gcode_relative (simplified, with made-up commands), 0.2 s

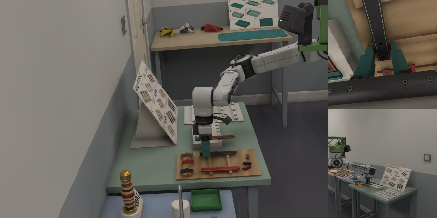R 795 260 21, 0 0 -100, -22 98 0, 33. Base. Camera 489 1775 805, 27 -89 -36, -96 -26 -9

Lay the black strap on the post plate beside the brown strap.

G91 G1 X0.0 Y0.0 Z0.0 A0.0 B0.0 C0.0 S21.2
